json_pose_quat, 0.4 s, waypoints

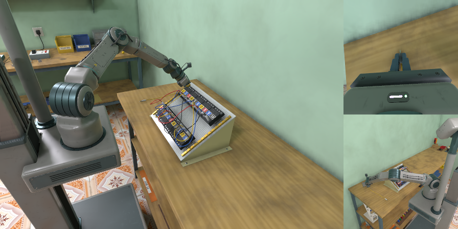R 727 305 16, 69 -19 -70, -27 -96 0, 7. Base. Camera 124 -675 564, 35 76 -55, 91 -41 1
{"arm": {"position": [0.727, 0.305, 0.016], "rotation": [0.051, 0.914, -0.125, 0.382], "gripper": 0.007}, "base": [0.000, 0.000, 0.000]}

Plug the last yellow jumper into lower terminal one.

{"arm": {"position": [0.706, 0.311, 0.068], "rotation": [0.042, 0.931, -0.116, 0.342], "gripper": 0.000}}
